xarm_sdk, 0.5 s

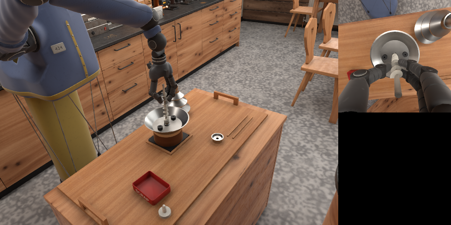R 698 28 258, 1 0 -100, 34 94 1, 15, tips 0 -19 177, 15 18 178, -15 20 178. Base. Camera 1296 -820 863, -47 69 -55, 85 51 -8
arm.set_servo_cartesian([698.0, 27.9, 258.4, 179.6, 0.3, 160.0])
arm.set_gripper_position(86)
arm.move_thumb(0.0, -19.1, 176.5)
arm.move_index(15.2, 17.6, 177.9)
arm.move_middle(-15.2, 19.9, 178.3)
base.move(0.0, 0.0, 0.0)

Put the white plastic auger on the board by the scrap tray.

arm.set_servo_cartesian([697.1, 15.7, 313.3, 179.6, 0.3, 160.0])
arm.set_gripper_position(3)
arm.move_thumb(0.0, -15.3, 174.9)
arm.move_index(15.2, 15.7, 177.1)
arm.move_middle(-15.2, 14.9, 177.3)
base.move(0.1, 0.1, 0.0)
